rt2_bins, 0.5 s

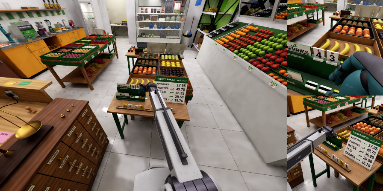R 796 226 184, 5 55 -83, 99 -12 -2, 20, tips 15 30 122, 24 65 123, 6 65 123, -9 32 78, -18 32 71. Base. Camera 37 173 838, 73 1 -68, 2 -100 0

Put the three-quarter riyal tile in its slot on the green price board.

0 61 112 86 125 125 131 201 128 128 128 128 128 128 128 128 128 128 128 128 128 128 128 128 128 128
